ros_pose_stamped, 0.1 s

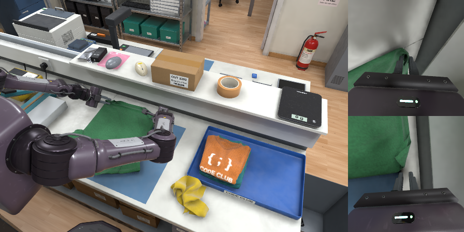R 695 -172 34, 61 42 -68, 75 -1 67, 15. L 696 160 34, 60 -43 -68, 75 0 67, 14. Base. Camera -108 -612 975, 64 28 -72, 39 -92 -1
right_pose: {position: {x: 0.6945, y: -0.1722, z: 0.0342}, orientation: {x: 0.593, y: 0.697, z: 0.389, w: 0.105}}
right_gripper: {position: 0.0151}
left_pose: {position: {x: 0.6959, y: 0.1595, z: 0.0337}, orientation: {x: 0.701, y: 0.588, z: 0.102, w: 0.390}}
left_gripper: {position: 0.0141}
base: {forward: 0.0000, left: 0.0000, turn_left: 0.000}

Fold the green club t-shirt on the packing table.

right_pose: {position: {x: 0.6946, y: -0.1713, z: 0.0344}, orientation: {x: 0.593, y: 0.697, z: 0.389, w: 0.104}}
right_gripper: {position: 0.0211}
left_pose: {position: {x: 0.6965, y: 0.1588, z: 0.0339}, orientation: {x: 0.701, y: 0.588, z: 0.102, w: 0.390}}
left_gripper: {position: 0.0211}
